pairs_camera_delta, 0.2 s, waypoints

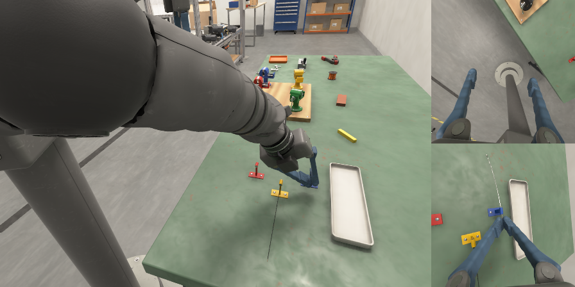R 231 88 568, 62 55 56, 78 -34 -53, 0. L -108 -331 814, 7 83 55, 37 49 -79, 124. Camera 449, -7 -83 -55

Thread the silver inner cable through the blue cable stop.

R: position x=-8 y=+16 z=-20 rotation rx=+2.1 ry=-0.4 rz=-0.5 | L: position x=+0 y=+0 z=+0
